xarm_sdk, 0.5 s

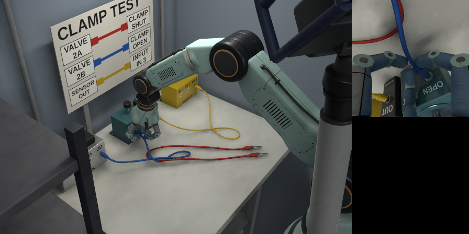R 625 51 46, 18 1 -98, 90 39 17, 14, tips 0 -13 132, 15 9 132, -12 7 131. Base. Camera -191 727 954, 55 -57 -62, -72 -70 0
arm.set_servo_cartesian([624.6, 50.7, 45.7, 170.0, 3.4, 112.9])
arm.set_gripper_position(81)
arm.move_thumb(0.0, -13.1, 132.5)
arm.move_index(14.7, 8.7, 131.8)
arm.move_middle(-12.3, 6.8, 130.7)
base.move(0.0, 0.0, 0.0)

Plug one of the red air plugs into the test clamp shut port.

arm.set_servo_cartesian([617.8, 50.0, 54.8, 169.8, 3.5, 112.9])
arm.set_gripper_position(160)
arm.move_thumb(0.0, -20.7, 132.5)
arm.move_index(18.8, 10.7, 132.3)
arm.move_middle(-18.4, 11.2, 132.7)
